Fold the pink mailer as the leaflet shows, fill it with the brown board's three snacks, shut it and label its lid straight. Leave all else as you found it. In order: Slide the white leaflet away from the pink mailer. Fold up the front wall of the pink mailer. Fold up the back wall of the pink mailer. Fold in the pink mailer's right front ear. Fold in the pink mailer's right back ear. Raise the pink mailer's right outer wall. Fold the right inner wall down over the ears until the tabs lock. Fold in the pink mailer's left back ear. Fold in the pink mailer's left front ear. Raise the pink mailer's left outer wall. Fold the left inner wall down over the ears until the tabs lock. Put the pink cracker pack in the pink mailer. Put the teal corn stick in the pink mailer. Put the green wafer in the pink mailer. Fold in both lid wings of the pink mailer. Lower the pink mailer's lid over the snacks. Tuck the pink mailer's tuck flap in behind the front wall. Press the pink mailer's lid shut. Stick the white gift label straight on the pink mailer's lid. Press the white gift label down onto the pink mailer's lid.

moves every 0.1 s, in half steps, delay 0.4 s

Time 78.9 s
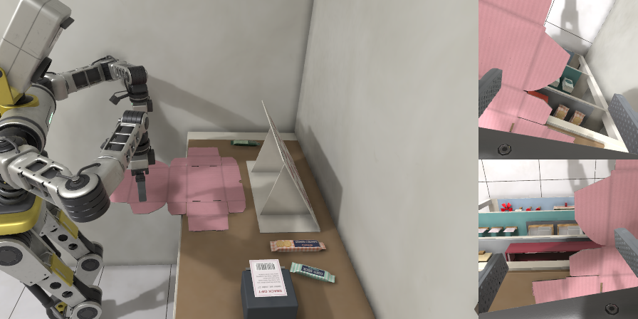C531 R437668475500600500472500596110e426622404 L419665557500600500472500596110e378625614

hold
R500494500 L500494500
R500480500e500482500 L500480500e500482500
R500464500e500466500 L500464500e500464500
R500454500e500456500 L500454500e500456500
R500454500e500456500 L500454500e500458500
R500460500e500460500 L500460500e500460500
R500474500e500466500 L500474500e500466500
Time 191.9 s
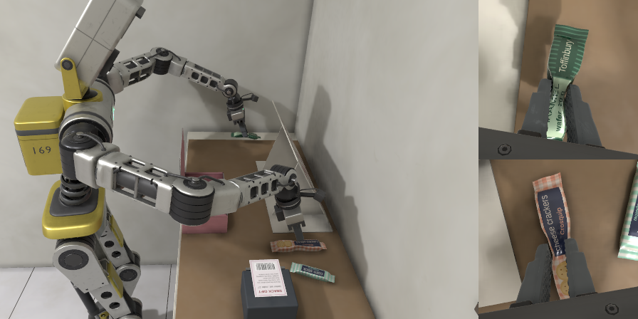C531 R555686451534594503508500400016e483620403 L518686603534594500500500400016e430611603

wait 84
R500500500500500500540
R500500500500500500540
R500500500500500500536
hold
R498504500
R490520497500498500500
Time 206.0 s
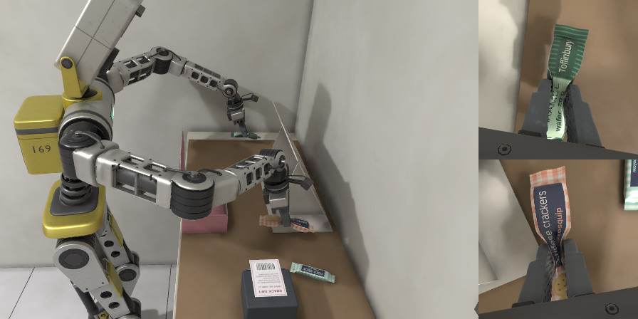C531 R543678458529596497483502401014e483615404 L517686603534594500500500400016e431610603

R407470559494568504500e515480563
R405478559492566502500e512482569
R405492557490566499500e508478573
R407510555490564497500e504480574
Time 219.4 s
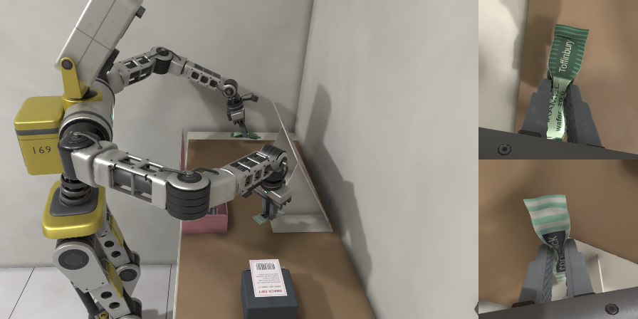C531 R531676463505599515425494566014e481614400 L518686603534594500500500400016e431610603

R448478571522438499500
R452470573520446499500
R458468572516458497500e514494537
R475478545508478496500
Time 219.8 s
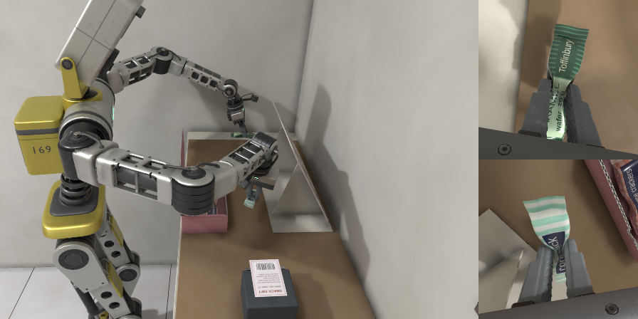C531 R519672479493597525403488520014e483614404 L518686603534594500500500400016e431610603

R493492516
hold
R502500498500500502500
hold
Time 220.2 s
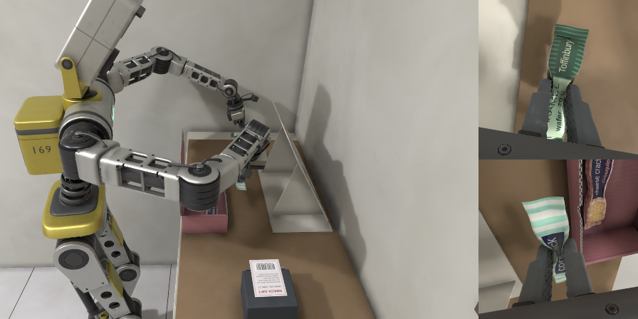C531 R508666494482593534403490478014e486616411 L518686603534594500500500400016e431610603

hold
R500500500
hold
B499500500
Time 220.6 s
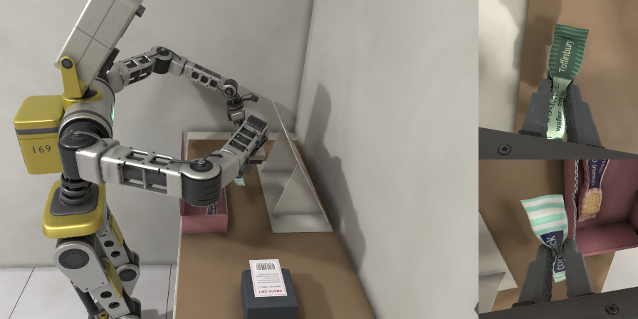C531 R507665496482592534404490475014e487615412 L518686603534594500500500400016e431610603

B497500500
B495500500
B493500500
B491500500
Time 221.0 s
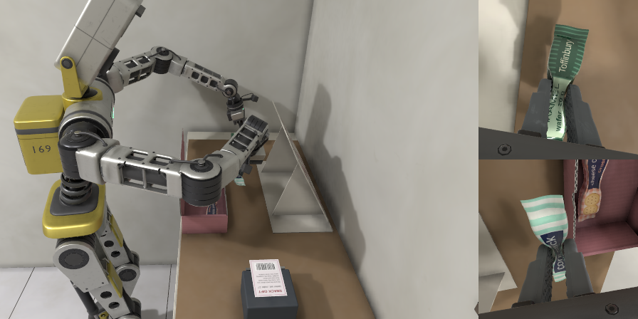C531 R507665496481592534404490475014e487615413 L518686603534594500500500400016e431610603

B490500500
B491500500
B491500500
B492500500
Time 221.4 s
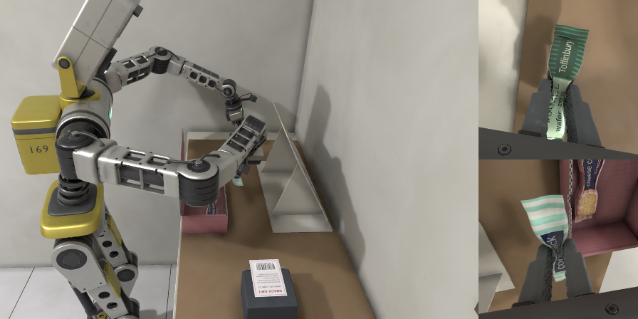C531 R505665496481592534404490475014e485615412 L516686602534594500500500400016e429610603

B494500500
B496500500
B498500499
B500500491
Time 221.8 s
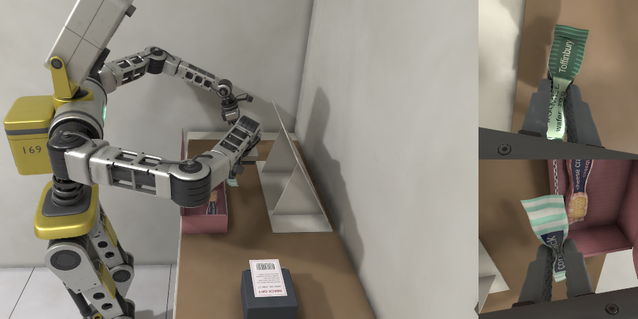C531 R501665495481592534404490475014e481615411 L512686601534594500500500400016e425610602

B500500475
L502500496 B500500459
R500500496 B500500451
B500500455
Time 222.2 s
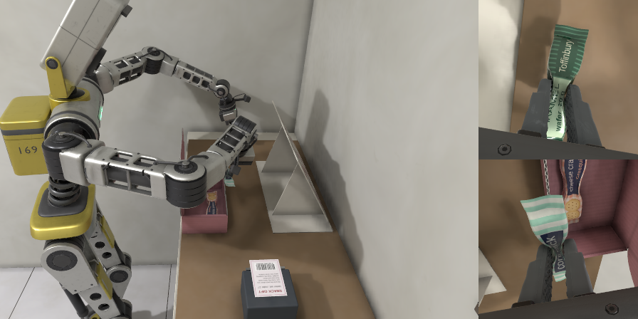C531 R499665494482592534404490475014e479615410 L510686601534594500500500400016e423610601

B500500469
hold
R500500504 L500500504
L500500504
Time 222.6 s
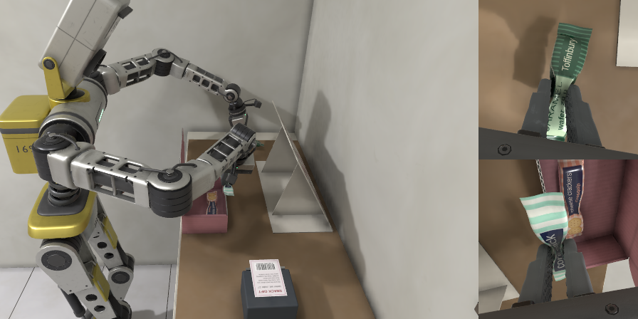C531 R500665481485592536402490486014e470615400 L522686586534594496489500401016e436610596

hold
hold
hold
hold
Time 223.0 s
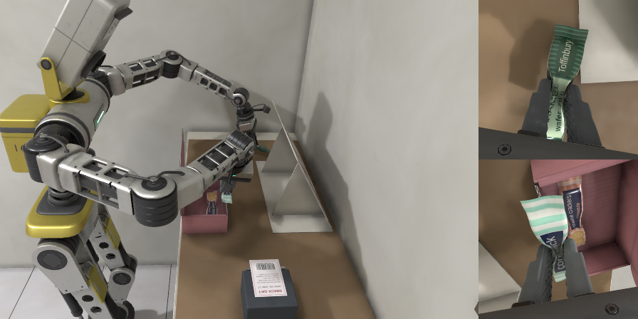C531 R500665475487592536401490491014e466615396 L527686578534594494483500401016e442610593

hold
hold
hold
hold
hold
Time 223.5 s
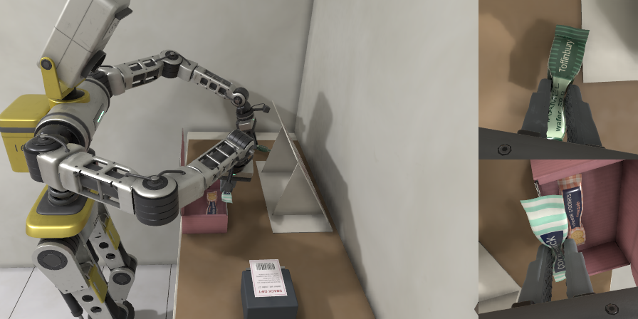C531 R500665475487592536401490491014e466615396 L527686579534594494484500401016e442610593

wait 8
R494502506 L496498494500502500500
R468508536498500506500 L472486468502514504500
R440516567495500512500 L447474439502528508500
R430532574493498514500 L441472417501538512500
R434550562495498512500 L443476405499544514500
R452564535498500508500e507522522 L450478397499548512500
R469570510 L452480397497548512500
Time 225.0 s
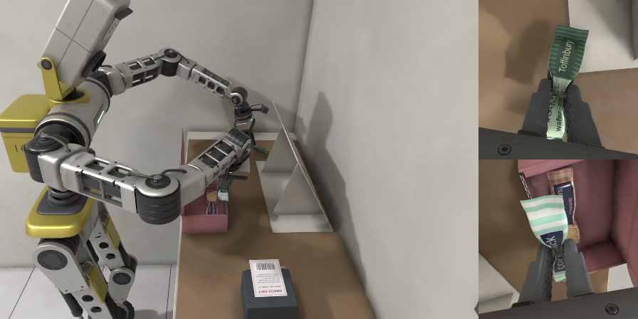C531 R495667480484592535401487491014e467615397 L523684574532595493476500403016e440608594

R476568499 L452480397495546512500e519486479
R480564497 L452482395493546510500e523488475
R482554497 L454484395493548510500e526492471
R486542497 L457486403492544508500
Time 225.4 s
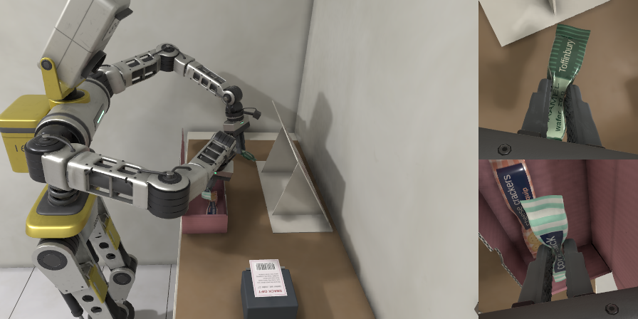C531 R483678491478592532403479491014e470620406 L511679553519597484446497416016e439604594

R492528498 L473492442494528504500
R494518500 L491498481
R498508502
hold
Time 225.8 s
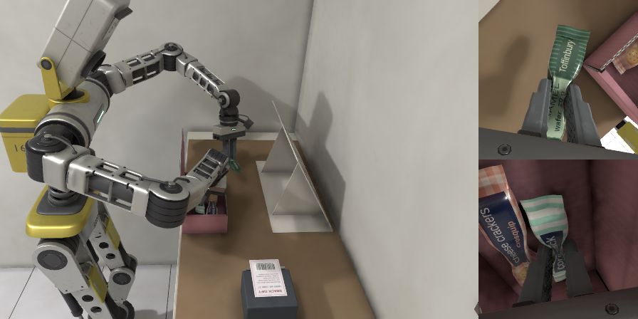C531 R478691491477592532403479491014e469626406 L501675530505597476420489441016e444602589

R500500500
hold
L500500500
hold
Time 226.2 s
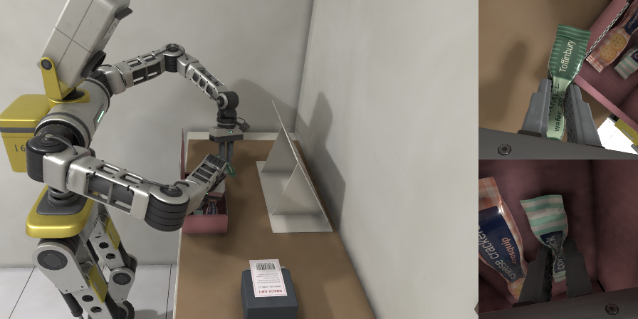C531 R477695491477592532403479491014e469628406 L498674526502596474416487448016e446602587

hold
R502500500
hold
hold
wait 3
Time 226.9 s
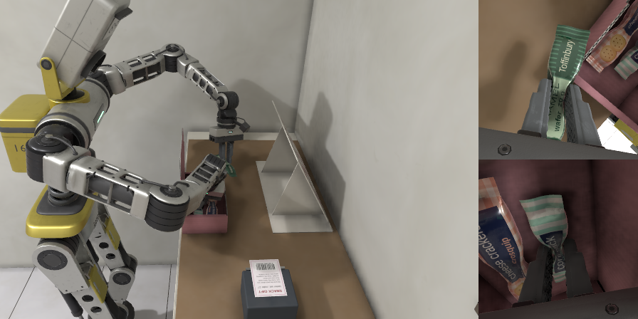C531 R477695491478592532403479491014e469628406 L498674526502596474416487447016e446602587

hold
hold
R500500500500500500524
hold
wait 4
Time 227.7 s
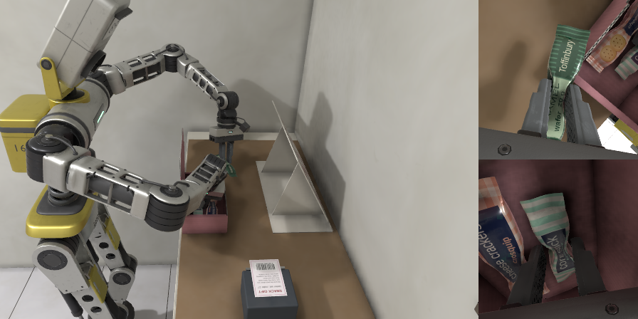C531 R478695491477592532403479491038e469628406 L498674526502596474416487447016e446602587

hold
R500492500
R500478500
R506456500
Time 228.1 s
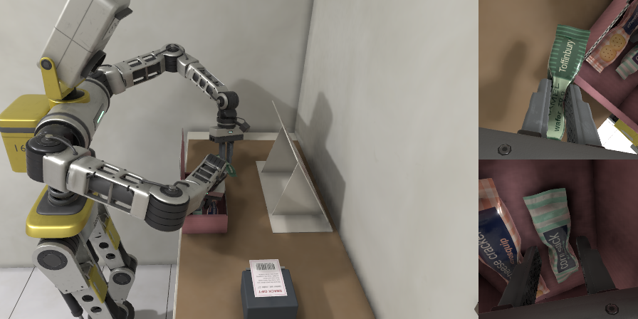C531 R478695491478592532403479491038e469628406 L498674526502596474416487447016e446602587

R514436501
R522422501
R528414502 L498498498
R529410484496500496500e502446496 L486488465498514500500
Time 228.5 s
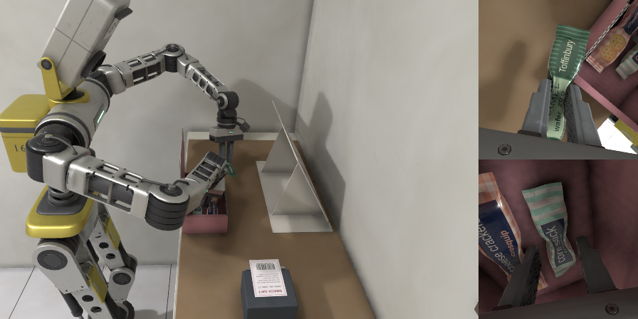C531 R478691491478592532403479491038e469627406 L498674526502596474416487447016e446602587

R526410457490498491500 L472476422494530500500
R520412435489498489500 L462476396490540499500
R510416428487498487500 L460484392490542497500
R496422424487498487500 L466502396490540497500
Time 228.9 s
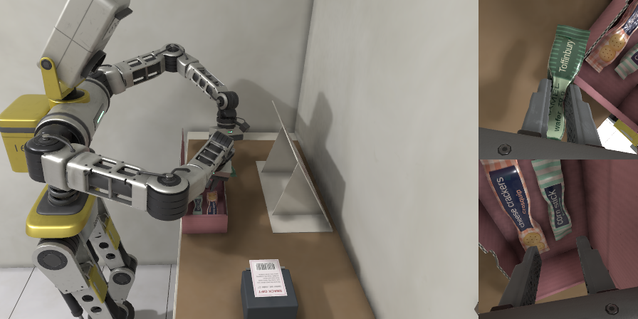C531 R483674491478592532402480491038e470620406 L498674525502596473415487448016e446602587

R484430419487498487500 L469524402490536497500e535522446
R471444412485498487500 L478544435492524498500e524524461
R457458411485498487500e452470435 L485554475
R440488421487500489500e448484435 L488556497
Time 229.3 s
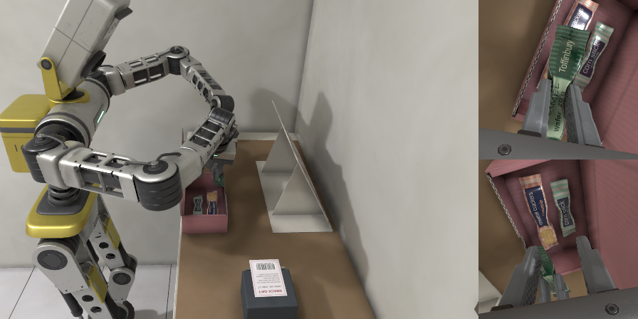C531 R486654477486596523401488491038e467608399 L490670503494595468404486476016e451602579

R430518432488500491500 L488552501
R448524457492498496500 L490546499
R479512485 L494534500
L496526502
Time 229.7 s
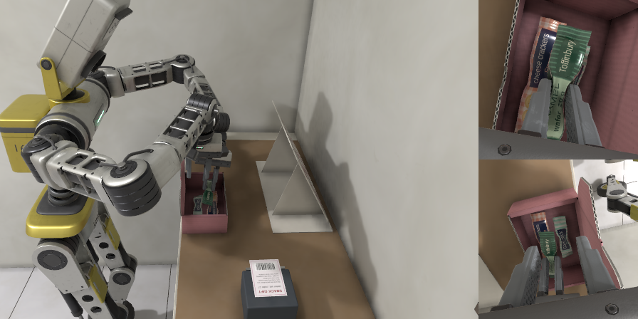C531 R479643458496599513400497491038e458600386 L485679491490593465401486491016e457606571

L498516502
R500500500500500500500 L498508500
hold
hold
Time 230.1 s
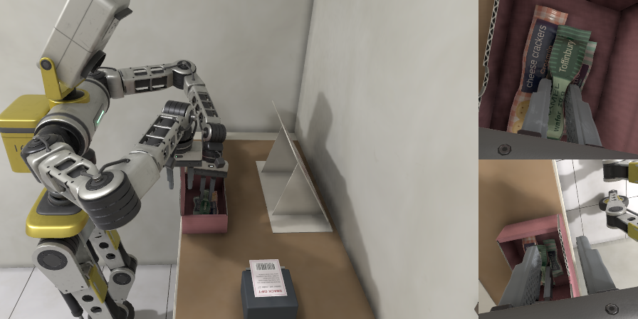C531 R470647451499600509400500490038e450601377 L483689491490593465401486491016e457611570

R500532502500502498495 L500500500500500500524
R500562506
R500562506
R500544504 L500498500
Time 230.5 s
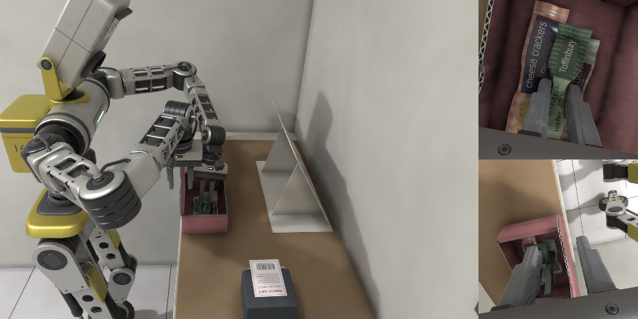C531 R470647451499600509400500490038e450601377 L483690491490593465401486491016e457613570

R500526502 L500488500
R500514502 L500474500
R500506500 L504452500
L510432501
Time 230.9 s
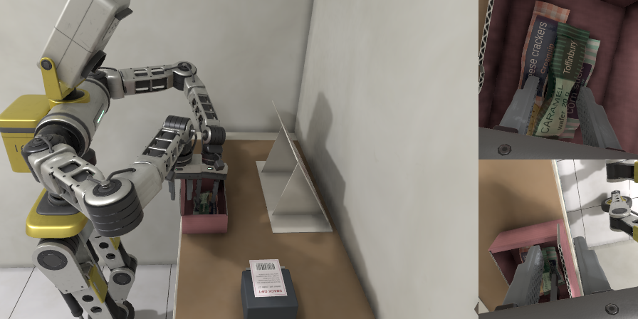C531 R470658452500600509400501491033e451605377 L483690491490593465401486491040e457613570

L516418501
L518414503500496502500
L514422507504476508500
L507436510509456515500e490450497
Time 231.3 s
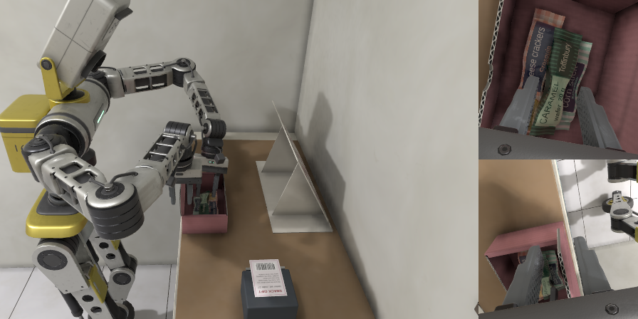C531 R470661452500600509400501491033e452607377 L484682491491593465401486491040e457610571

L501448516511442519500e486448501
R500500500 L495456518511436521500e484452503
L491460522511434521500
L489462523513432519500
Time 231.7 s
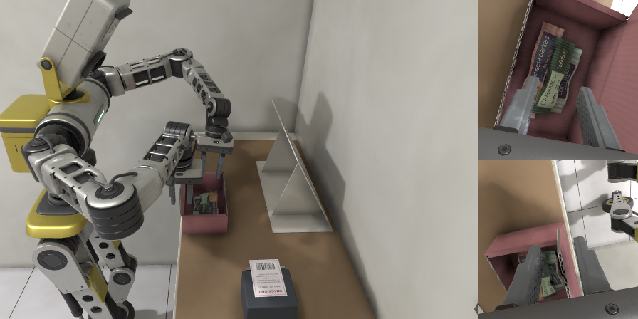C531 R470660452500600509400501491033e452607377 L487665492491593466404483478040e455601572

L487464525513432519500
L484464527511432519500
L482466529509432517500
L482468529509432515500
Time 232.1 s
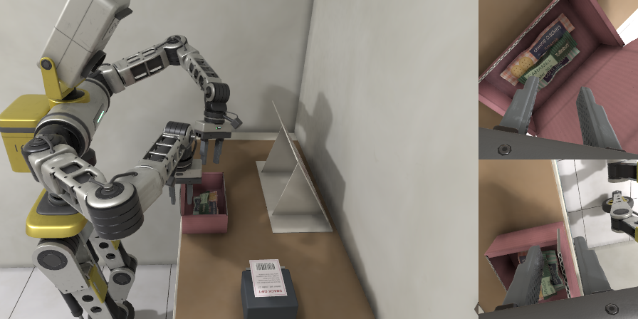C531 R470660452500600509400501491033e452607377 L485655497493595470429474435040e452591573

L480470531511432515500
L478472531511432515500e465458508
L478476533509432515500e462458508
L478476533507430512500
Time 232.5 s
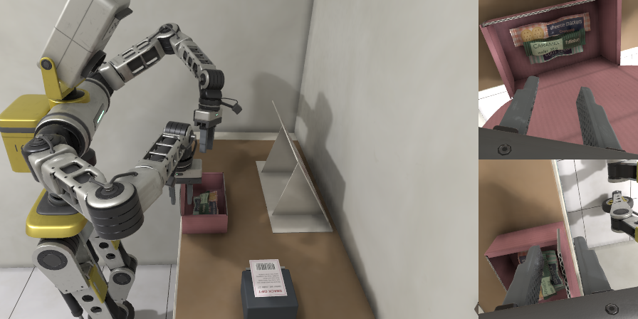C531 R470660452500600509400501491033e452607377 L482647503495596474474474407040e446582575

L476478535507430512500
L474480535509432513500
L474484537509432511500
L474490537508430508500e465490522
